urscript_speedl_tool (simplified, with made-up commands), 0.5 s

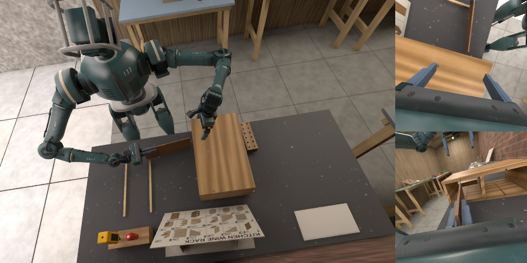R -315 978 439, 96 6 29, 29 3 -96, 5. L -52 837 484, -29 96 -5, -17 0 99, 110. Base. Camera 1105, -7 87 48, 100 8 0

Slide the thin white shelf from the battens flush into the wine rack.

right: speedl(in_tool([-0.001, -0.006, 0.012, -0.02, 0.02, -0.01]), a=5)
right: rq_move(255)
left: speedl(in_tool([0.000, 0.000, 0.000, 0.00, 0.00, 0.00]), a=5)
left: rq_move(0)
set_base([0.000, 0.000, 0.000])
